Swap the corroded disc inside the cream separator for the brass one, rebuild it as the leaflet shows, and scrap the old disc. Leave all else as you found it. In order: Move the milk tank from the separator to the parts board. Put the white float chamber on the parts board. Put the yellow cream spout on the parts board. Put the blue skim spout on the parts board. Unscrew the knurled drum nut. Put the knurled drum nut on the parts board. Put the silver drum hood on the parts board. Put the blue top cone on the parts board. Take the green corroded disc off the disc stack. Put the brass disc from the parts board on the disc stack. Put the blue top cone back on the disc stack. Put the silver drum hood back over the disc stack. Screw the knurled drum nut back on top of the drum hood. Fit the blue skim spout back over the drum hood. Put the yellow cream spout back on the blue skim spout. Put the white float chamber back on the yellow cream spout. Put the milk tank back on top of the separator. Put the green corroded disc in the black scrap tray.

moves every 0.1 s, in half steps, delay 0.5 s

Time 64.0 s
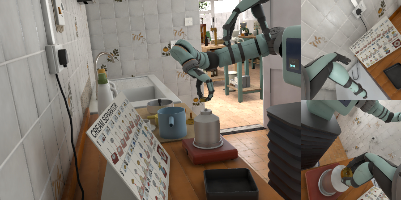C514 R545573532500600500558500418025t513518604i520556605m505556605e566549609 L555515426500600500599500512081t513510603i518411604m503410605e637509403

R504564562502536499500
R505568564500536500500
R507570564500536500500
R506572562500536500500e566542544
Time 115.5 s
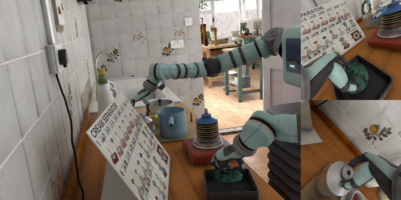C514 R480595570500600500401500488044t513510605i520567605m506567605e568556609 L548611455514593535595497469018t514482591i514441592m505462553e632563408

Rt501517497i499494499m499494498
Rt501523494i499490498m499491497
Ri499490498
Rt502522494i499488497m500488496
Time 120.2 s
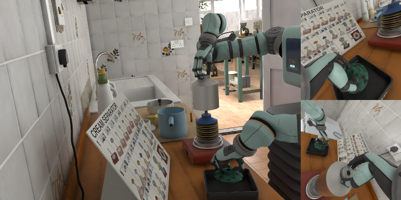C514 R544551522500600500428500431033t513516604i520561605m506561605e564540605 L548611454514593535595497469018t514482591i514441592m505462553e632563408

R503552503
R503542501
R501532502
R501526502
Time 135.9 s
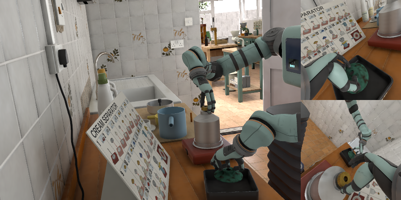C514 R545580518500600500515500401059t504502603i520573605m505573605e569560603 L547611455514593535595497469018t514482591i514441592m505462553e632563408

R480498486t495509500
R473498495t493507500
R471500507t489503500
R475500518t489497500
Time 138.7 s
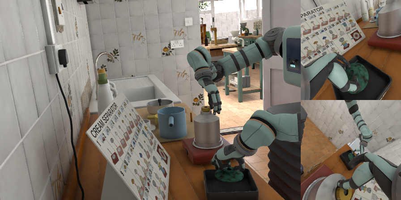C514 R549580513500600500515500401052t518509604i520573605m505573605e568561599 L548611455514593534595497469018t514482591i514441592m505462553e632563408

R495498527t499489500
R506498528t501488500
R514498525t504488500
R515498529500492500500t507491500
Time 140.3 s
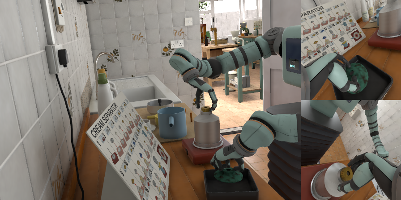C514 R545580522500600499571499429051t513501604i520564605m505566605e566555594 L547611454514593535595497469018t514482591i514441592m505462553e632563408

Ri500496500m500500499
Rt500503500i499500500m500499499
R501498504t500510500i499498499m500496498
R501498504500524500500t501517500i499495499m500493498
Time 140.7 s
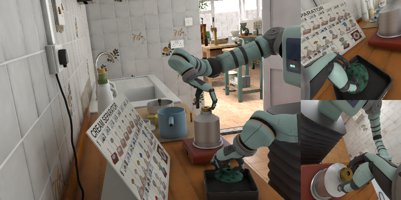C514 R545580523500600500574500432046t513501604i520559605m505560605e566554594 L548611455514593534595497469018t514482591i514441592m505462553e632563408

R501498502501566502500t501520499i499492498m500491497
R501498502498572501500
R500496504498538501500t501515497i499488498m499487497
R500496504500512500500t501515497m499487497
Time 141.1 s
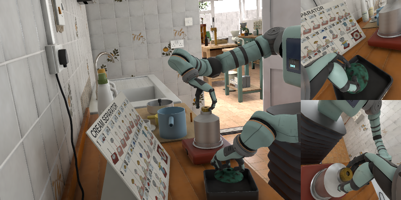C514 R545580522500600500574500433043t513502604i521556605m505558605e566554593 L548611454514593535595497469018t514482591i514441592m505462553e632563408

Ri498487497m499486496
hold
R500498506500514500500t502516496
R498498507500538500500e510516520
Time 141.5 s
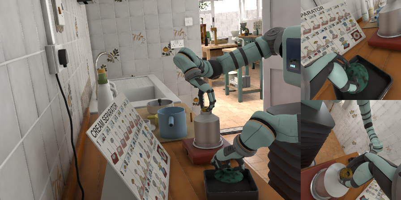C514 R545580522500600500546500411027t513515605i520554605m506555604e568558601 L548611454514593535595497469018t514482591i514441592m505462553e632563408

R498498507500556500500
R501498508500562500500
R501498508500562500500
R501498508500562500500e508506521
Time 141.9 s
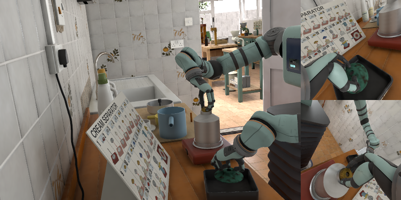C514 R545580522500600500541500409025t513515605i520552606m505553605e568558602 L548611454514593535595497469018t514482591i514441592m505462553e632563408

R501498508500562500500
R501498508500562500500
R503498507500562500500
R503498507500562500500e496494495
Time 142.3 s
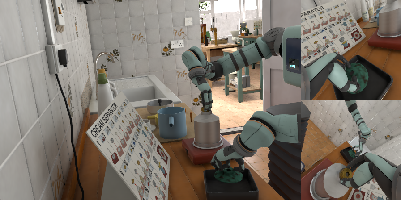C514 R545580522500600500506500400025t513515604i520553606m505553606e570561607 L548611454514593535595497469018t514482591i514441592m505462553e632563408

R503498507500562500500e494494485
R505498507500562500500e490490480
R505498507500562500500e488484475
R507498506502562499500e486482469
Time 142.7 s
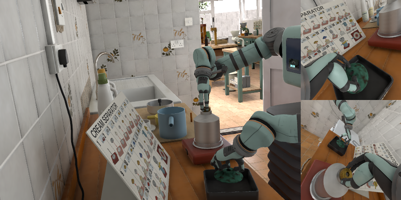C514 R544580522500600500461500408025t513515604i520553606m505553606e571561611 L548611454514593535595497469018t514482591i514441592m505462553e632563408

R507498506502562499500
R507498506500562500500
R507498506500562500500
R508498503500562500500
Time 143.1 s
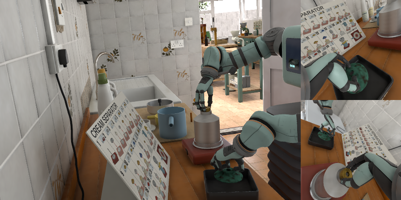C514 R544580522500600499423499436025t513515604i520553606m505553606e569559609 L547611454514593535595497469018t514482591i514441592m505462553e632563408

R508498503499562498500 Lt502490497
R508498503501562497500e482406451
R508498503502548499500e487408460
R508498503500524500500
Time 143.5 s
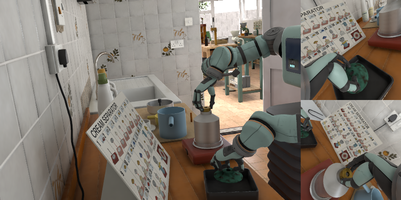C514 R543580522500600499403499477025t513515604i520553606m505553606e566554602 L547611454514593535595497469018t514482591i514441592m505462553e632563408

hold
R508498503499502498500
Rt505516497m500487494
R508498503
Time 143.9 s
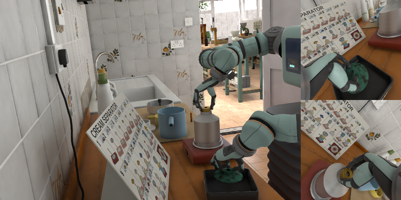C514 R543580523500600500403500523025t512515604i520553606m505553606e562540592 L547611455514593534595497469018t514482591i514441592m505462553e632563408

Rt503508499i499494498m499493497
Rt499500500i499500500m499500500e499490498
R507496502t499499500i500501500m499501500
Rt500498500i500501500m500501500e499484498
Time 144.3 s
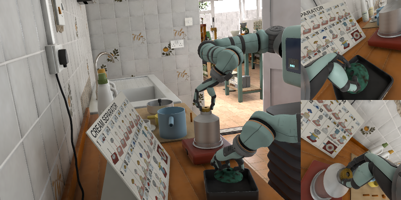C514 R543580523499600500406499533025t511515604i520552606m505553606e562534590 L547611454514593535595497469018t514482591i514441592m505462553e632563408

R508496503t500498500i500501500m500501500
R508498503t500497500i499502500m500501500
R507500502500476500500t501493500i500512499m499511499
R507500502499432498500t502493500i500516498m499515498
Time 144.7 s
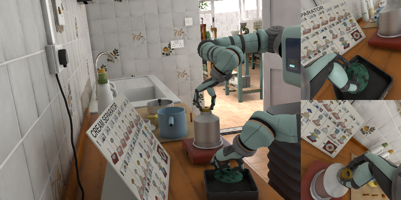C514 R543580523499600500406499533027t511514604i520554606m505555606e562533590 L547611454514593535595497469018t514482591i514441592m505462553e632563408

R503500503499402498500t502496500i499515498m499515498
R500498506500394500500t501500500i499505499m500505499
R501498504499392503500t501503500i499499500m501499500
R503498501499392503500i500497501
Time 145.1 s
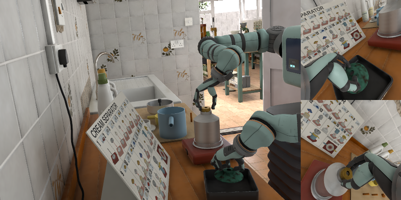C514 R544580523500600500405500531033t510512604i521557606m506558606e562530590 L548611454514593535595497469018t514482591i514441592m505462553e632563408

R501496502498392501500t500507501i500494501m500496501
R501496502498392501500t500506500m500495500
R501496502496416501500i500495500m500495500
R500496500496460501500t500504500i500495500m500495500
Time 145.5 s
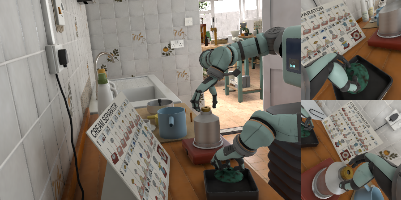C514 R545580523501600500408501462052t512508604i520572604m505572605e565546604 L548611455514593534595497469018t514482591i514441592m505462553e632563408

R503496501t500504500i500495500m500495500
Ri500495500m500495500
R503496503500500500500t500504500i500495500m500495500
Rt500504500i500495500m500495500
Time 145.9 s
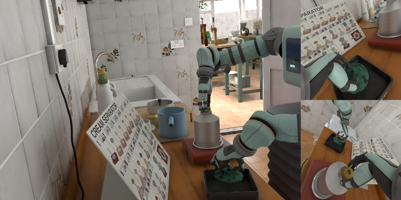C514 R545580523500600500462500407040t513514605i520566605m505567605e569552614 L548611454514593535595497469018t514482591i514441592m505462553e632563408

R501498502t500501500i500497500m500495500
Rt500506499i500497499m500498499
Rt501514497i499494498m500495498
Rt502520494i499491497m500493497
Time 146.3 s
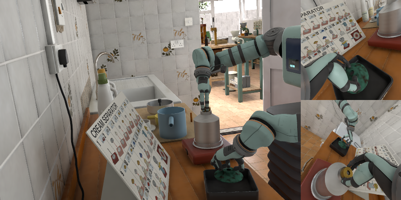C514 R545580523499600499472499404031t513517605i520560605m505561605e569553614 L548611455514593535595497469018t514482591i514441592m505462553e632563408

hold
Rt502519494i499490497m499491497
Rt502518495
R503496501500512500500
R503498501500536500500i498490498
R503498501500552500500e499496496
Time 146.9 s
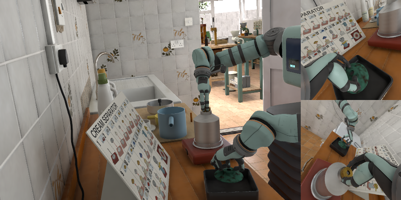C514 R544580523500600499472499404026t512520604i520558605m505558605e569553614 L548611454514593535595497469018t514482591i514441592m505462553e632563408

R501498504500556500500
R501498502500548500500t507519495
R501498502500488500500
hold
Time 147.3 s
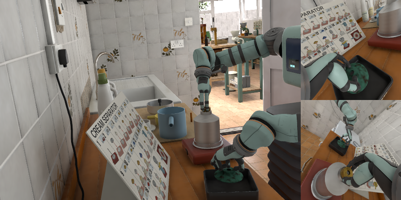C514 R544580523500600500465499406025t511520604i520557605m505558605e569553614 L548611455514593535595497469018t514482591i514441592m505462553e632563408

Rt509520495
hold
hold
R503498503500524500500
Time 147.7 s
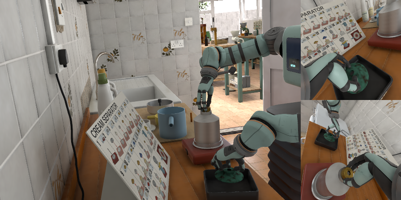C514 R545580522499600500437500422025t508520604i520556605m505558605e568551613 L548611454514593535595497469018t514482591i514441592m505462553e632563408

R503498503500546500500
R501498502500552500500e493496481
R500498504500550500500
R500498504498540501500t509519495
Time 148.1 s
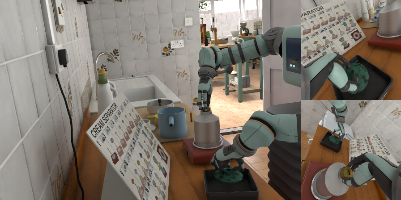C514 R545580523500600500447500415025t511520604i520557605m505558605e569551614 L548611455514593535595497469018t514482591i514441592m505462553e632563408

R500498504500498500500
hold
Rt511519495
hold
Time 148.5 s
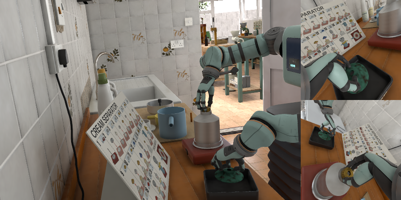C514 R545580522500600500424500435024t509520604i520556605m505559605e568550612 L548611454514593535595497469018t514482591i514441592m505462553e632563408

R501498504
Rt508517495i498492498m500491497
R501500504t504508498i499497499m500496499
R501502504t500499500i500501500m499500500
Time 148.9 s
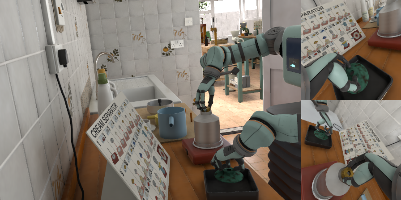C514 R545580522500600500422500438024t511520604i520556605m505559605e567550611 L548611455514593535595497469018t514482591i514441592m505462553e632563408

Rt500499500m500501500
Rt500498500i500502500m500502500
R501498504t500498500i500502500m500502500
R501494504t500496500i500504500m500504500
R500482504t501491500i500512500m500509500
R500468506t502500500i499505500m500501500
R492464514499500498500t502506500i499495500m500492500
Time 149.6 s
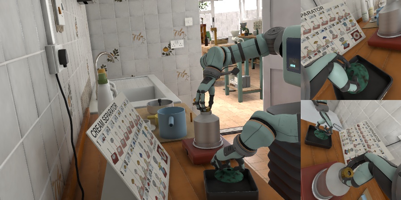C514 R545581522500600500422500438028t511518604i521558605m505560605e567550611 L548611454514593535595497469018t514482591i514441592m505462553e632563408

R481472524501502497500t501512500i500488500m500488500
R466486541504504494500t501503500i500493500m500494500
R453496556505504492500t501507499i500498499m500498499
R441504565507504491500t500502500i500497500m500497500
R437510571507506491500t500504500
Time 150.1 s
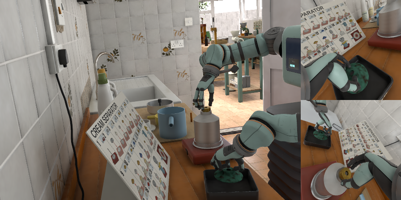C514 R544577523500600500422500438041t511513604i520566605m505567605e567547611 L547611455514593535595497469018t514482591i514441592m505462553e632563408

R438514573507506491500t499500500i500500501m500499500
R437514571507506491500t501508498i499496499m500496499
R436516569507506491500t500501500i500499500m500499500e505508507
R437516571507506491500t501505499i500495499m500497499
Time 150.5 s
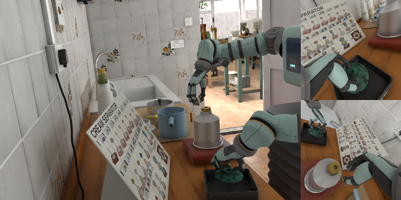C514 R537574531504600502420505440023t513521604i520557605m505557605e567544616 L548611454514593535595497469018t514482591i514441592m505462553e632563408

R437516571507506491500t501510497i499493498m500495498
R437518571507506491500t500498501i500501500m500501500
R442516567508506493500m500502501 Lt500490496
R449514558509506495500t499493502i501504501
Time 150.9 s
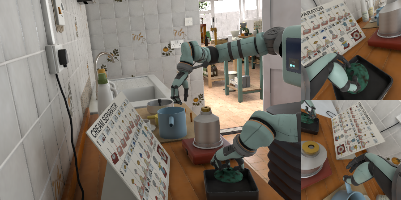C514 R523578546512599507419514443017t513525604i520555606m505554605e570543622 L548611455514593534595497469018t514482591i514441592m505462553e632563408

R465514539505504496500
R482518522
R493514511502500499500
hold
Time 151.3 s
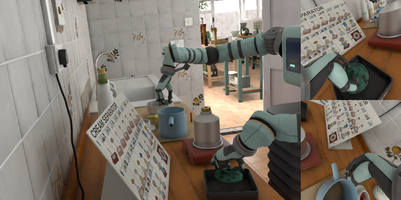C514 R509582562521597512418524448004t514532602i519549604m505550604e570544621 L548611455514593534595497469018t514482591i514441592m505462553e632563408

hold
hold
hold
hold
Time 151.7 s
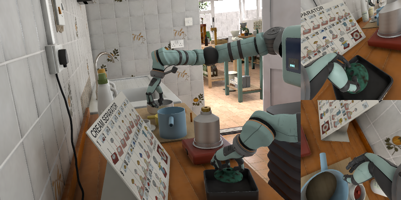C514 R500586571525596514418529451015t513526604i520553605m505553605e568544619 L547611455514593534595497469018t514482591i514441592m505462553e632563408

R502496499
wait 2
R507510502
R507524502499500503500
R505532502
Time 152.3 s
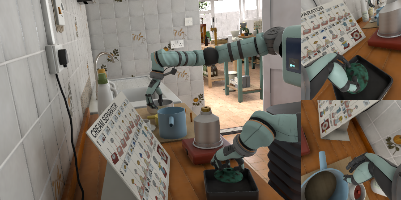C514 R500587571526596515418530451015t513526604i520553605m505553605e568545618 L548611455514593534595497469018t514482591i514441592m505462553e632563408

R503534503t500503500i500498500m500498500
R503530501t500505500i500496500m500495500
R503524501i500496500
R503512501t500505500i500496500m500495500
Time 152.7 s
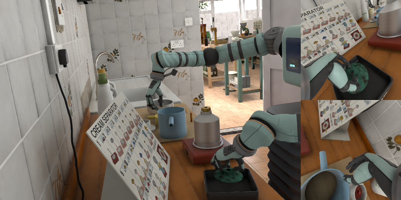C514 R501589571525596515418529451015t513526604i520553605m505553605e568545618 L548611455514593535595497469018t514482591i514441592m505462553e632563408

Rt500504500i500495500m500495500
Rt500503500m500495500
R503498501t500499500i500495500m500495500
Rt500502499i499499499m500499499
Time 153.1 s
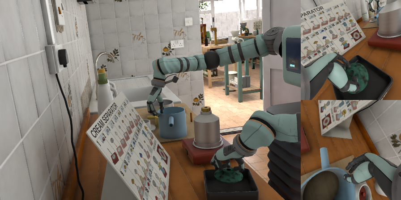C514 R501596571525596515418529451009t513528604i520550605m505550605e569549618 L548611455514593534595497469018t514482591i514441592m505462553e632563408

Rt501508497i499498499m500498498
Rt501514495i499497498m500497497
Rt501515495i499495498m499495498
Rt501512496m499495498
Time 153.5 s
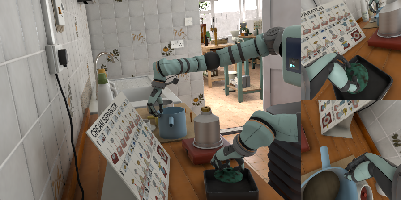C514 R501597571525596515417529451001t513532605i520546605m505545606e570550618 L548611455514593534595497469018t514482591i514441592m505462553e632563408

Rm499494497
R503494501
R504480499
R508462493
R517444477502498499500
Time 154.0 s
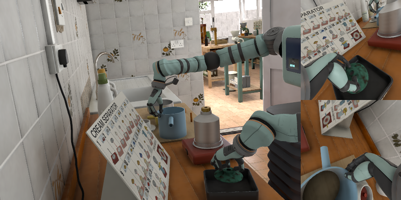C514 R501597571524596515418528451000t513533604i520544605m505545605e570550618 L548611455514593534595497469018t514482591i514441592m505462553e632563408

R524430461502496499500
R530420450500494500500
R536414444499494498500
R538412441501494497500
R537412439501494497500
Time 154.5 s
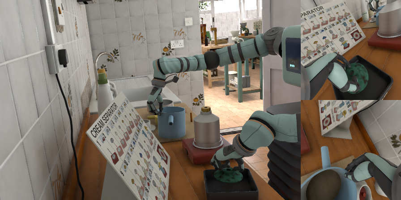C514 R501594570524596515418528451000t513533604i520544605m505545605e569549619 L547611455514593534595497469018t514482591i514441592m505462553e632563408

R535412440499494498500
R537412439499494498500
R540418436501492497500t500515494m500494497
R542426431501492497500 Lt502490496
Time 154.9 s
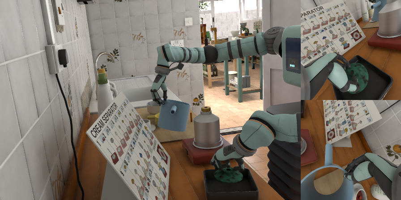C514 R507578560524596516419528448001t514531605i520544605m505545605e567541617 L548611455514593534595497469018t514482591i514441592m505462553e632563408

R548442422499492498500
R551460414499492498500
R551476414502492499500
R549490420502492499500
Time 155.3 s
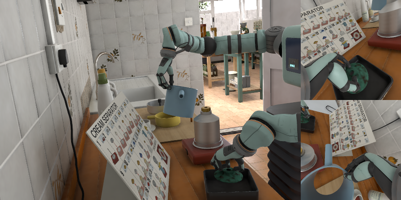C514 R514560546523596517422529445001t514531605i520544605m505545605e564530610 L547611455514593534595497469018t514482591i514441592m505462553e632563408

R540500436499492498500
R531506452499494498500
R520514473
R509520490499498498500
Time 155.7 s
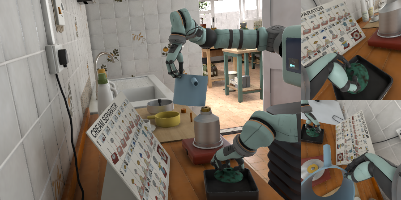C514 R524548529523595519426530440001t513532605i520544605m505546605e563521598 L548611455514593534595497469018t514482591i514441592m505462553e632563408

R504512500
hold
hold
hold
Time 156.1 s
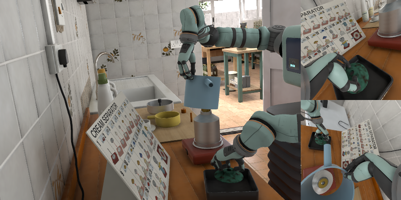C514 R532549513522595521429531436001t513532605i520544605m505546605e563519587 L548611454514593535595497469018t514482591i514441592m505462553e632563408

hold
hold
hold
R502496506
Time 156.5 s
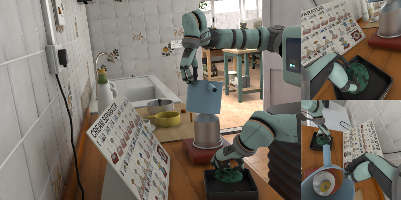C514 R533552512523595521430531435001t513532605i520544605m506546605e562521586 L547611455514593534595497469018t514482591i514441592m505462553e632563408

hold
hold
hold
R503496501505498496500
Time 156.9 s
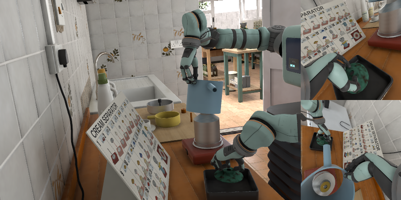C514 R533552512523595521430531435001t513532605i520544605m506546605e562521586 L548611454514593535595497469018t514482591i514441592m505462553e632563408

R503498501508498493500
R500498500511496489500
R500500500514496486500
R499502498518494485500
